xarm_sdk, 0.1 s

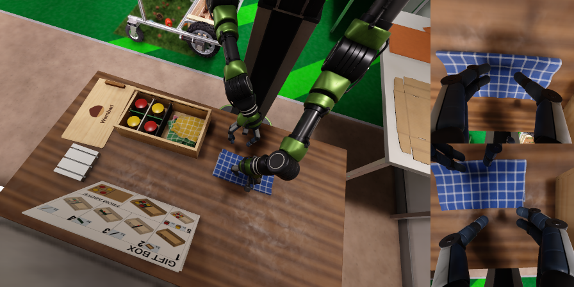R 408 -2 103, 34 0 -94, 7 -100 2, 48, tips 0 -33 145, 12 32 146, -12 32 147. L 529 59 55, 0 -1 -100, 0 -100 1, 39, tips 0 29 146, 12 -28 147, -12 -28 147. Base. Camera 779 -32 813, -41 -8 -91, -34 94 7
right.set_servo_cartesian([408.1, -1.6, 103.0, 178.6, -19.9, 4.6])
right.set_gripper_position(322)
right.move_thumb(0.0, -33.0, 145.3)
right.move_index(11.5, 31.9, 146.2)
right.move_middle(-11.5, 31.9, 146.5)
left.set_servo_cartesian([528.8, 59.0, 54.8, 179.6, 0.1, 0.1])
left.set_gripper_position(265)
left.move_thumb(0.0, 28.7, 145.7)
left.move_index(11.5, -27.6, 146.5)
left.move_middle(-11.5, -27.8, 146.7)
base.move(0.0, 0.0, 0.0)

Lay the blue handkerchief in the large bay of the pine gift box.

right.set_servo_cartesian([408.5, -1.7, 102.9, 178.6, -19.9, 4.6])
right.set_gripper_position(324)
right.move_thumb(0.0, -33.3, 145.4)
right.move_index(11.5, 32.2, 146.2)
right.move_middle(-11.5, 31.5, 146.5)
left.set_servo_cartesian([527.4, 61.6, 36.4, 179.5, 0.0, 0.6])
left.set_gripper_position(266)
left.move_thumb(0.0, 28.8, 145.7)
left.move_middle(-11.5, -27.8, 146.6)
base.move(-0.1, 0.0, 0.0)
